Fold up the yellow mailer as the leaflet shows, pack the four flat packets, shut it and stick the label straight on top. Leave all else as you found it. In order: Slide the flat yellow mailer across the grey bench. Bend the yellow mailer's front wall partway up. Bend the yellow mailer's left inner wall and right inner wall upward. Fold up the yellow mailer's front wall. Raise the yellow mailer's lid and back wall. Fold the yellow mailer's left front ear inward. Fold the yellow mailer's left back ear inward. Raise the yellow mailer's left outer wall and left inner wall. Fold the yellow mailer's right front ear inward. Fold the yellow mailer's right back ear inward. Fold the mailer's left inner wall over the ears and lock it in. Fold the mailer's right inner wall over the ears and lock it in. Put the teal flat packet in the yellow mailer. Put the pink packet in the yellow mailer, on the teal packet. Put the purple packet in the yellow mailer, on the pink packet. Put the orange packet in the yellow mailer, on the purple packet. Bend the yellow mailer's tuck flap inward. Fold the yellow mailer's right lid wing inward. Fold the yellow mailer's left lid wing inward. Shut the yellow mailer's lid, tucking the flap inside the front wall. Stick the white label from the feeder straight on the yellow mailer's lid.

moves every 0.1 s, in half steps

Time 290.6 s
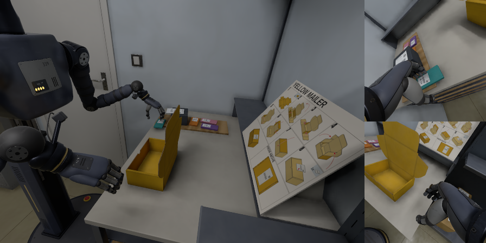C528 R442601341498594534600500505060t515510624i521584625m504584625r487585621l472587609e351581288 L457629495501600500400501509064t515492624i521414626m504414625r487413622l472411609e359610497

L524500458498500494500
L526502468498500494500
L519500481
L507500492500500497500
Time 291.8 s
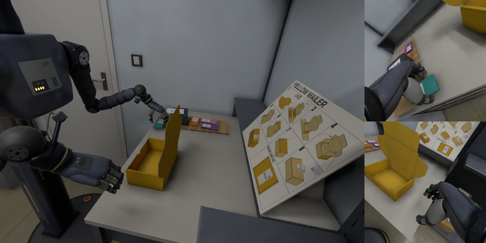C528 R442601341498594534600500505060t515510624i521584625m504584625r487585621l472587609e350581288 L463632489504600499401504514064t515492624i521414626m504414625r487413622l472411609e363611495

L504528502
L502524499501500502500
L499514498
L500504500
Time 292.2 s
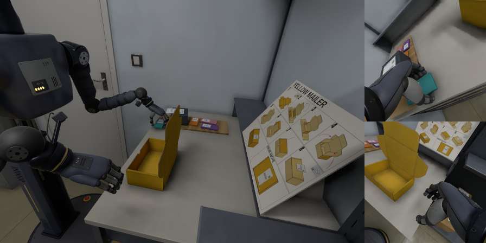C528 R442601341498594534600500505060t515510624i521584625m504584625r487585621l472587609e350581288 L464637490502600500401502515064t515492624i521414626m504414625r487413622l472411609e363611495

hold
Lt500494500i500504500m500505500r500505500l500503500
hold
L500500500t500494500i500504500m500505500r500505500l500503500
Lt500496500i500505500m500505500r500505500l500503500
